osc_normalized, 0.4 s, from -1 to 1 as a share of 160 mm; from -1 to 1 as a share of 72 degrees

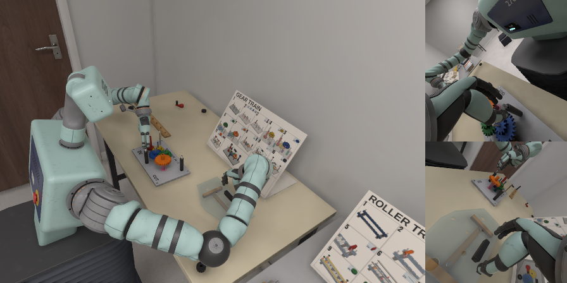R 565 -239 67, 0 -1 -100, 0 100 -1, 64, tips 13 1 105, 18 78 105, 3 78 105. L 377 120 113, -4 -1 -100, 19 98 -2, 22, tips 12 -22 105, 20 -57 106, 5 -57 106. Base. Camera 58 -768 807, 49 65 -59, 82 -56 7

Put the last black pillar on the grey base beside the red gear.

[-0.001, 0.002, 0.001, 0.000, 0.000, 0.000, -0.59, 0.000, 0.000, 0.000, 0.000, 0.000, 0.000, 0.000, 0.000, 0.000, 0.128, 0.389, 0.068, 0.003, -0.001, 0.182, 0.31, 0.000, 0.006, 0.000, 0.000, -0.006, 0.000, 0.000, -0.006, 0.000, 0.000, 0.000, 0.000]
